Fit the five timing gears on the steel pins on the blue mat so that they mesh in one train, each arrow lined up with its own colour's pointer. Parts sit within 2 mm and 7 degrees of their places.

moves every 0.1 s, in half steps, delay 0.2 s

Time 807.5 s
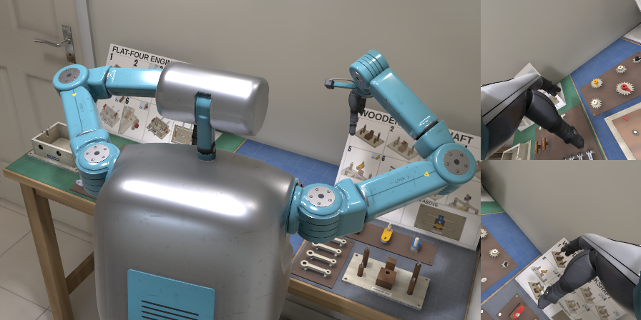C535 R583691564500600500528500596096t515488623i521606624m504606625e618677491 L483712578500600500472500404096t515512623i521394624m504394625e404675568

hold
R499494499 L500494500e501506501
R499480499e495500510 L499480499e507510502
R500462497e491498517 L500464497e508506500
R500452497e488486517 L500452497e511498498
R499446499501500499500e487476512 L500446500e512490495
R500450500e485472511 L500450500e510484493
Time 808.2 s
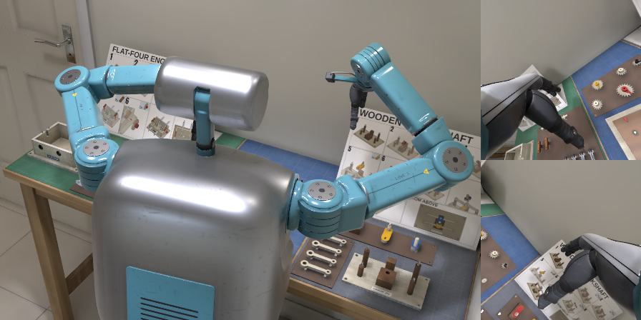C535 R583685564500600500528500596096t515488623i521606624m504606625e617677493 L483706578500600500472500404096t515512623i521394624m504394625e405676568

R501454501e488472508 L500454500e509482492
R501458501e487472507 L500458500e509484492
R500464503e487474507 L501464501e509488492
R500476503499500501500e488482505 L500476503e509498492
Re491500508 Le510512496
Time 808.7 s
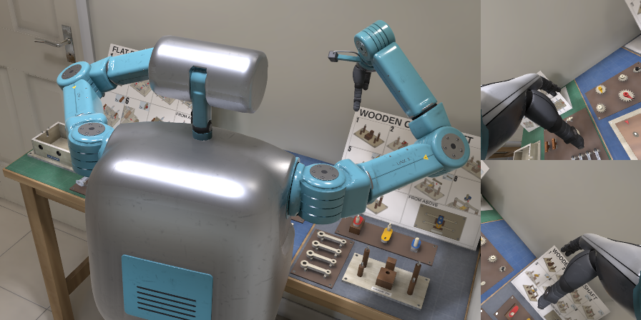C535 R583672564500600501528499596096t515488623i521606624m504606625e614670496 L483693578500600500472500404096t515512623i521394624m504394625e408672566

R501500501
hold
hold
hold
hold
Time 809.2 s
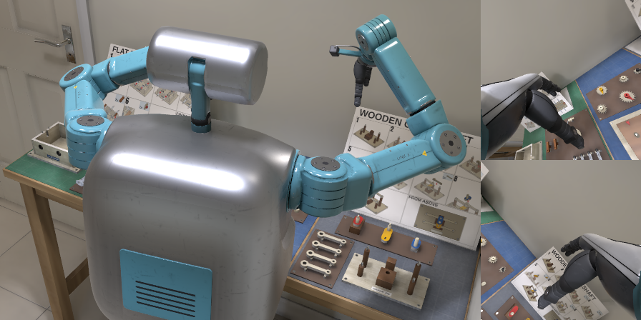C535 R583671565500600500527500596096t515488623i521606624m504606625e612669497 L483692578500600500472500404096t515512623i521394624m504394625e409673565

B500505500
B501514500
B502523500
L494500503 B503532500
B504541500
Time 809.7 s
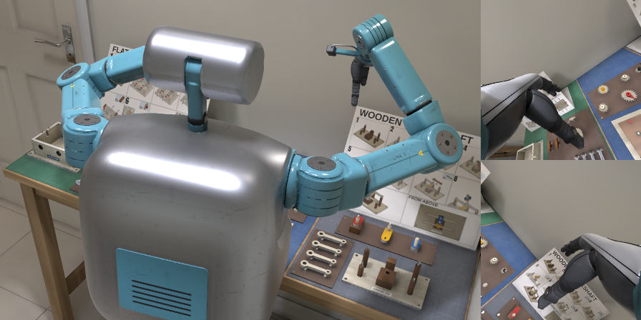C535 R580671565499600500527500596096t515488623i521606624m504606625e609668498 L479691579500600500472500404096t515512623i521394624m504394625e407673566

B505549500
B505554500
B505559500
B505563500
B506565500
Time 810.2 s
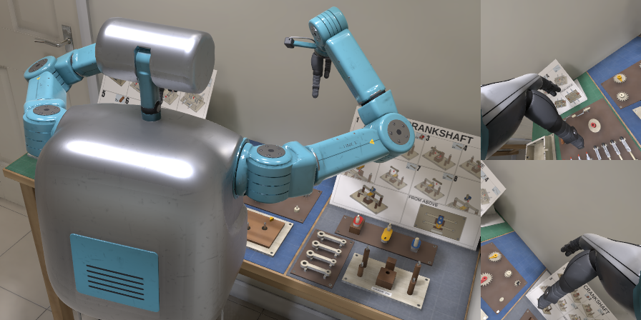C535 R555671575500600500527500596096t515488623i521606624m504606625e587668506 L455691589500600500472500404096t515512623i521394624m504394625e385673575

B506566500
B506566500
B506564500
B505561500
B505557500
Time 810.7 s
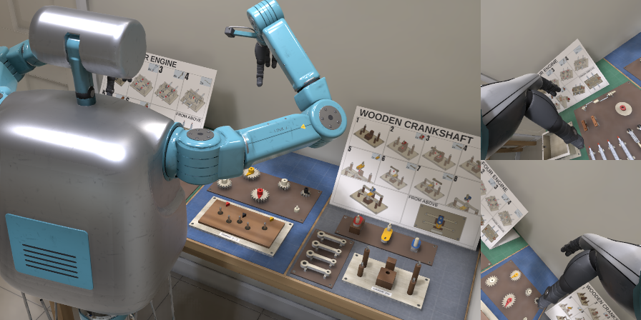C535 R521670589500600500527500596096t515488623i521606624m504606625e553668520 L420691603500600500472500404096t515512623i521394624m504394625e350673588

B505551500
B504544500
B503536500
B502527500
B502518501
